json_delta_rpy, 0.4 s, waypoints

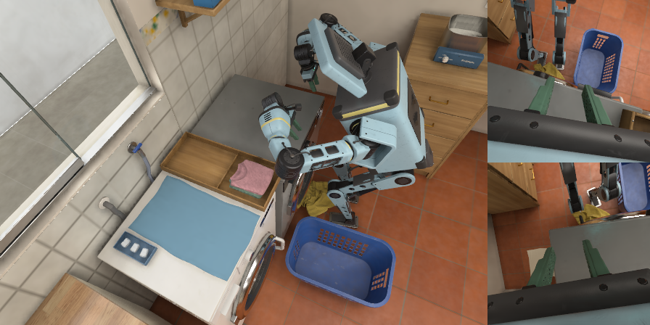R 327 -164 960, -37 0 -93, 9 99 -4, 44. L 357 168 957, -56 0 -83, 8 100 -6, 44. Base. Camera 244 1070 2023, 24 -53 -82, -95 -28 -10

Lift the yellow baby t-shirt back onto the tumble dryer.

{"right": {"position": {"x": -39.3, "y": -6.6, "z": -1.6}, "rotation": {"roll": 0.0, "pitch": 6.7, "yaw": 0.4}}, "left": {"position": {"x": -42.8, "y": 17.9, "z": -1.7}, "rotation": {"roll": 0.6, "pitch": 10.7, "yaw": 1.0}}, "base": {"forward": -0.1, "left": -0.1, "turn_left": 0.0}}
